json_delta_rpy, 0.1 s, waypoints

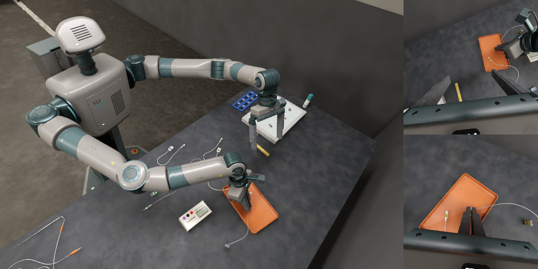R 869 18 24, 43 3 -90, 6 -100 -1, 5. L 810 234 197, 38 -19 -91, -46 -89 0, 128. Camera 851 -417 889, -31 57 -76, 83 55 8

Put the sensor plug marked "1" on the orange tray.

{"right": {"position": {"x": 0.4, "y": -1.0, "z": -0.3}, "grip": 0.16}, "left": {"position": {"x": -0.1, "y": 0.8, "z": -0.7}, "rotation": {"roll": -0.3, "pitch": 0.4, "yaw": 0.5}}}
